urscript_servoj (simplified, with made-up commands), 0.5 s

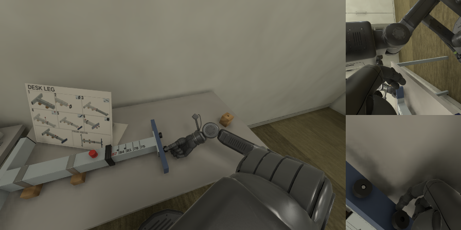R joints -24 50 9 121 94 -58 109, 328 -221 59, 32 95 2, 13 -2 -99, 17, tips 5 25 125, 25 69 126, 7 44 70, -10 42 62, -22 41 57. L joints -49 60 60 111 -46 104 31, 215 391 174, 49 -57 -66, 77 64 1, 81, tips 15 2 124, 23 -94 125, 6 -95 125, -10 -41 66, -22 -40 59. Torso joints 285. Base. Head -37 42. Camera 77 -50 579, 56 -45 -70, -61 -79 3
right: servoj([-0.4186, 0.8690, 0.1626, 2.1061, 1.6452, -1.0093, 1.8973])
right: rq_move(209)
right: set_thumb([0.005, 0.025, 0.125])
right: set_index([0.025, 0.069, 0.126])
right: set_middle([0.007, 0.044, 0.070])
right: set_ring([-0.010, 0.042, 0.062])
right: set_little([-0.022, 0.041, 0.057])
left: servoj([-0.8554, 1.0460, 1.0532, 1.9432, -0.8029, 1.8162, 0.5447])
left: rq_move(39)
left: set_thumb([0.015, 0.002, 0.124])
left: set_index([0.023, -0.094, 0.125])
left: set_middle([0.006, -0.095, 0.125])
left: set_ring([-0.010, -0.041, 0.066])
left: set_little([-0.022, -0.040, 0.059])
set_torso([0.285])
set_base([0.000, 0.000, 0.0000])
set_head([-0.6524, 0.7390])

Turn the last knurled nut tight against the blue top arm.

right: rq_move(255)
right: set_thumb([0.008, 0.040, 0.125])
right: set_index([0.026, 0.054, 0.124])
left: rq_move(38)
left: set_index([0.023, -0.095, 0.125])
left: set_middle([0.006, -0.096, 0.125])
left: set_little([-0.021, -0.040, 0.058])
set_base([0.000, 0.000, -0.0001])
